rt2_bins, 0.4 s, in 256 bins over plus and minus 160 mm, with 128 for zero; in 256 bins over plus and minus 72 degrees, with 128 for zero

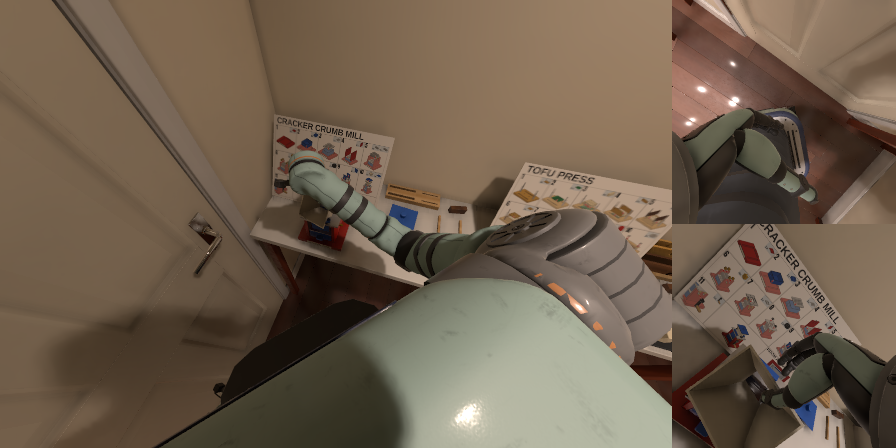R 453 -207 1053, -1 -2 -100, 70 -71 1, 35, tips 13 12 105, 17 63 105, 4 55 105. L 161 205 618, 53 -68 -51, 27 -43 86, 81, tips 13 10 103, 18 -89 104, 3 -90 105. Base. Head -29 57. Camera 53 -33 1562, 47 -26 -84, -48 -88 0

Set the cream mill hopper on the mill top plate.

0 128 128 128 128 128 128 192 128 133 128 128 123 128 128 123 128 128 128 128 128 128 128 0 128 128 128 128 128 128 128 128 128 128 128 128 128 128
